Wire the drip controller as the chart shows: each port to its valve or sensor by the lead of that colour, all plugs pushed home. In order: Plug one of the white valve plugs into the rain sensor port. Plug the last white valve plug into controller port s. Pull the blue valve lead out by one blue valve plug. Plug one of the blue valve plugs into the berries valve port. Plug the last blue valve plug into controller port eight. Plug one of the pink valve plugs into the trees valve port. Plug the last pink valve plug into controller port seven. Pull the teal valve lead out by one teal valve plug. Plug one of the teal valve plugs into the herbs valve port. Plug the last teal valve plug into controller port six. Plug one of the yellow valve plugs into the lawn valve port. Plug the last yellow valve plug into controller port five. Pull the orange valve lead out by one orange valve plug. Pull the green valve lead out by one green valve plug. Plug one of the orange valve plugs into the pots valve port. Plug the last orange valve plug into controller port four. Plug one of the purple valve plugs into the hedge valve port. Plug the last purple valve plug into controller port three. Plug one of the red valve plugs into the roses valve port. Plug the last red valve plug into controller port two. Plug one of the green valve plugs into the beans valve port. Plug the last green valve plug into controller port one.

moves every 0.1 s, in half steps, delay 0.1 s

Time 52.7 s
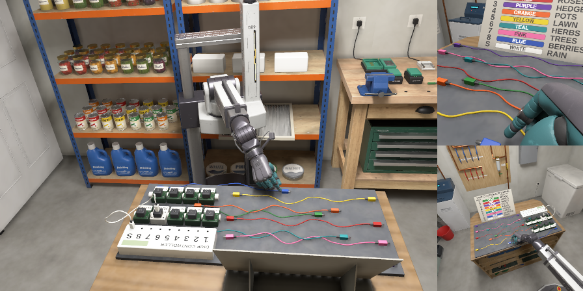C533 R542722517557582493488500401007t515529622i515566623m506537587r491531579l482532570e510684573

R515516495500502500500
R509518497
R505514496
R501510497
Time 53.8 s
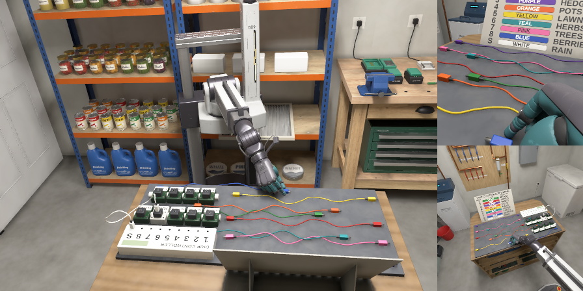C533 R546726516557582493487500401006t516530622i515565623m506537587r491531579l482532570e513687572

Rt499505500
Rt499505500i499502501
Rt499506500i499504501
Rt499506499i499503500
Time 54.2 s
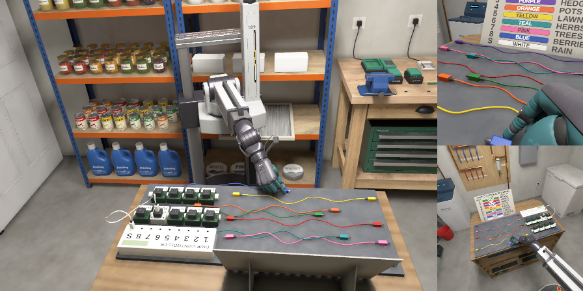C533 R546726516557582493487500401003t516532623i516562622m506537587r491531579l482532570e513687572

Rt499507499i500498500
Rt499507499i500498500
Ri500501500
Rt498506499i500499500
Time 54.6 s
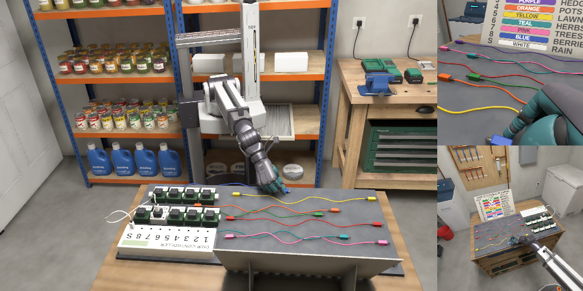C533 R546726516557582493487500401000t517536623i516563622m506537587r491531579l482532570e513687572

Rt498501499i500496499
Ri501495499
Rt499509497i501494499m500500499
R499502498t501523490i503481495m500498496r501499496l501499498
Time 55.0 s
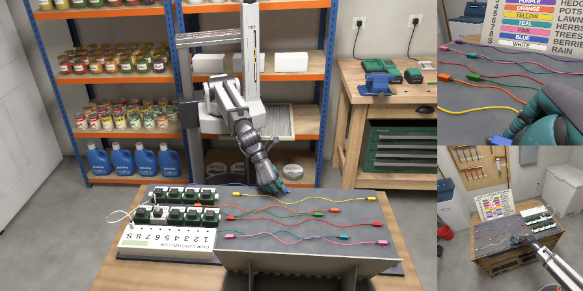C533 R546726516557582493487500401000t517536622i516562622m506537587r491531579l482532570e513687572

Rt504535481i506469487l501499496
Rt504536478i507465484m500498496r501499496l502499496
Rt504537478i507465484m501498496r500499496l502500496
Rt503530485i505472489m501498496r500499496l502500496
